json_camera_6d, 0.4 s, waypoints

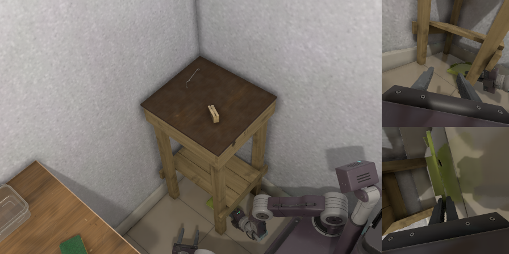R 187 436 2215, -52 -26 81, 35 80 48, 7. L -4 503 2007, 18 -54 82, 98 8 -16, 60. Camera 2053, -8 -63 -77
{"right": {"position": [0.187, 0.436, 2.215], "rotation": [0.779, -0.535, 0.326, 0.349, 0.803, 0.484], "gripper": 0.007}, "left": {"position": [-0.004, 0.503, 2.007], "rotation": [-0.022, -0.838, -0.546, 0.983, 0.081, -0.164], "gripper": 0.060}}

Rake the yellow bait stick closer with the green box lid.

{"right": {"position": [0.198, 0.445, 2.200], "rotation": [0.791, -0.526, 0.312, 0.368, 0.817, 0.444], "gripper": 0.005}, "left": {"position": [-0.004, 0.503, 2.007], "rotation": [-0.022, -0.838, -0.545, 0.983, 0.081, -0.164], "gripper": 0.060}}
